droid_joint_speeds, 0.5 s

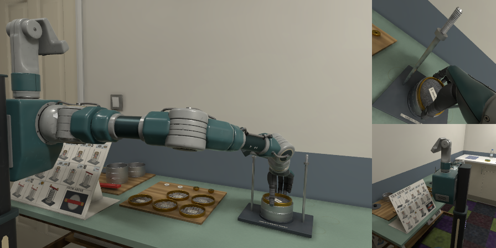R joints 81 101 -97 58 127 -46 -43, 344 -741 84, 4 1 -100, 97 -23 3, 91, tips 14 -10 124, 21 95 127, 4 96 126, -13 94 122, -28 94 108. Torso joints 637. Base. Camera -577 -657 416, 96 25 -10, 25 -97 2

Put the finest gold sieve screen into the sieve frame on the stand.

[0.00, 0.00, 0.00, 0.00, 0.00, 0.00, 0.00, 0.00, -0.001, -0.055, -0.009, 0.002, 0.023, -0.004, -0.001, 0.025, 0.000, -0.002, 0.013, 0.000, 0.000, 0.008, -0.003, 0.000, 0.000, 0.000, 0.000]
